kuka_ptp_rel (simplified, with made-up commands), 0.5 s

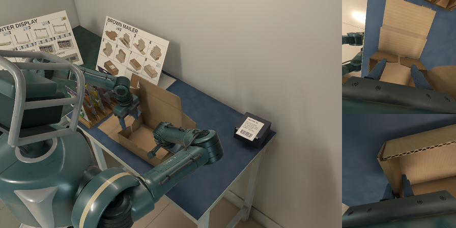R joints 87 14 -123 88 66 -52 88, 496 -45 33, 30 3 -95, -1 100 3, 17. L joints 88 38 -112 90 88 -66 -37, 490 195 82, 1 -1 -100, 100 0 1, 66. Torso joints 450. Base. Camera -162 -605 1158, 53 45 -72, 62 -79 -4

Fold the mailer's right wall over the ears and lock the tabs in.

R: PTP_REL {A1 0.25, A2 -0.02, A3 0.19, A4 0.31, A5 0.02, A6 -0.55, A7 0.26}
R: GRIP(5.4)
L: PTP_REL {A1 -0.03, A2 0.03, A3 -0.01, A4 0.02, A5 -0.03, A6 0.05, A7 0.00}
L: GRIP(67.3)
